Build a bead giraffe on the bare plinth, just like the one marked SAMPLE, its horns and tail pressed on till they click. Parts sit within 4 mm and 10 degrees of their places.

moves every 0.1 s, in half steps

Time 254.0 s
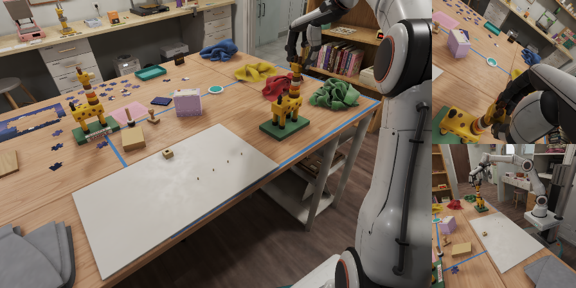C539 R566584461497600501445497583024t520539677i534586678m509584678r486561579l469559572e569534335

hold
hold
Rt502519495i499490497m499493497
Rt501507499i500497499m500497499
Rt500499500i500501500m500501500
Rt500499500i499501500m500501500
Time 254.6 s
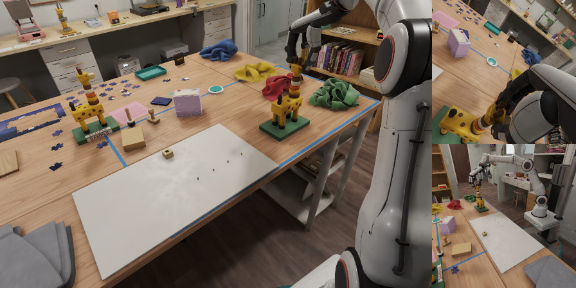C539 R566584461497600502445497583026t520538677i534586678m509584678r486561579l469559572e569534335

Rt500499500i499502500m500502500
Rt500498500i500502500m500502500
Rt500495500i500507500m500507500r500499502l500499502
Rt501491500i500512500m500514500r500496504l500499504
Ri500512500m500514500r500498508l500499505
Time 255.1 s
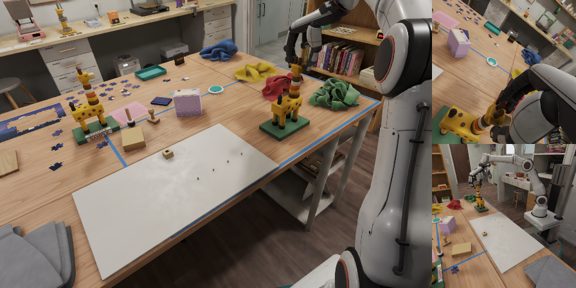C539 R566584461497600502445497583041t520532677i534595679m509594678r486559582l469558574e569534335

Rt501498500r500499506l502496505
Rt500502500m500503500r500500504l501497505
Rr500500503l501499505
R500496496r500500503l500501504
R500480496r500500503l501500503
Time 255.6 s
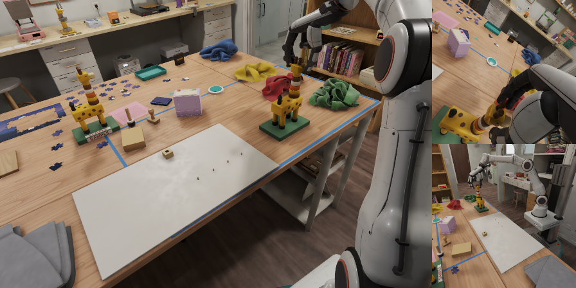C539 R566584461497600502445497583050t521530677i534602679m509602678r486558589l470555582e569534335

R500460498r500500503
R498434498r500500503
R498416494
R498410480
R497416460
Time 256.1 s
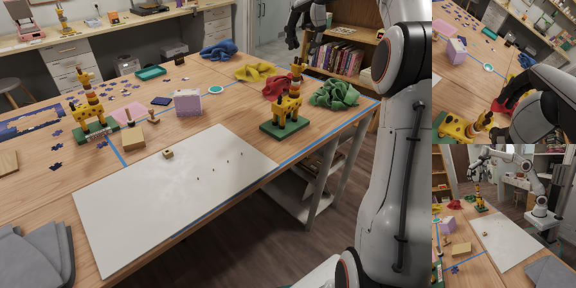C539 R566569460497600502445497583050t521531677i534602679m509602678r486557594l470555584e570535337

R495438431
R495462407
R494480399
R493488407
R496494427
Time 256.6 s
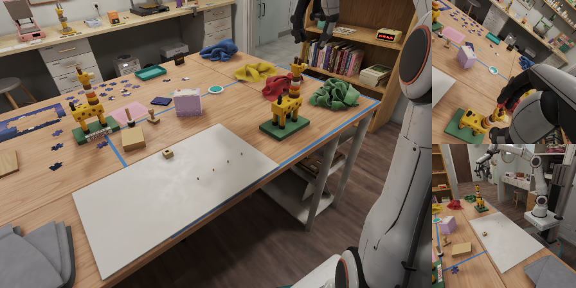C539 R565557437497600503445496583050t521531677i534602679m509602678r486557594l470555584e566525315

R498496450
R498500474
R499500492
hold
hold
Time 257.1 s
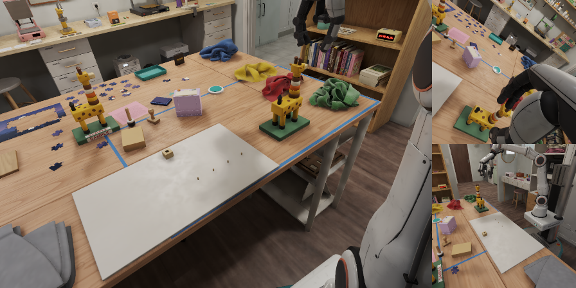C539 R565556431497600502445497583050t521531677i534602679m509602678r486557594l470555584e565524309

hold
hold
hold
R502500498
hold
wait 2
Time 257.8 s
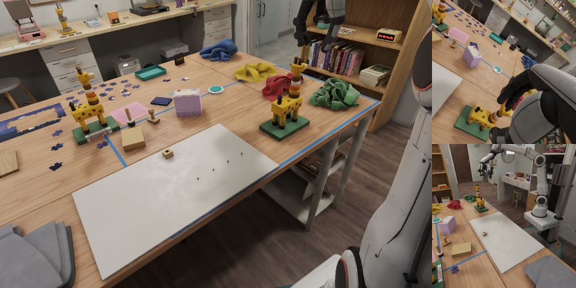C539 R565557431497600502445497583050t521531677i534602679m509602678r486557594l470555584e565524310

hold
hold
hold
hold
hold
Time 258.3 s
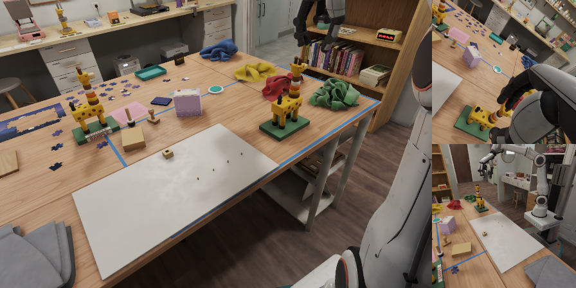C539 R565557431497600502445497583050t521531677i534602679m509602678r486557594l470555584e565524310

done
